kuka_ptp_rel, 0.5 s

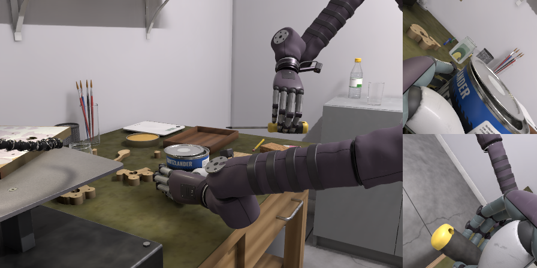R joints -51 46 -23 109 -117 -49 46, 426 234 161, 4 15 -99, -45 89 11, 26, tips 14 21 139, 21 61 140, 4 62 140, -12 60 136, -27 59 121. L joints -91 -79 -107 86 14 28 -31, 621 416 66, 46 -88 -11, -88 -47 0, 114, tips 15 25 137, 21 -110 141, 4 -110 141, -13 -110 137, -28 -112 118. Torso joints 475. Camera 140 1182 391, 49 -84 -25, -86 -50 0

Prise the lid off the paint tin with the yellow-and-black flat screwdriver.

R: PTP_REL {A1 5.21, A2 0.41, A3 -1.80, A4 -0.38, A5 10.22, A6 7.78, A7 2.33}
R: GRIP(10.7)
L: PTP_REL {A1 2.62, A2 3.15, A3 0.54, A4 -3.24, A5 -1.37, A6 7.06, A7 2.61}
L: SET_thumb({thumb_x 0.1, thumb_y -2.3, thumb_z 1.2})
L: SET_middle({middle_x 0.0, middle_y 1.3, middle_z 0.1})
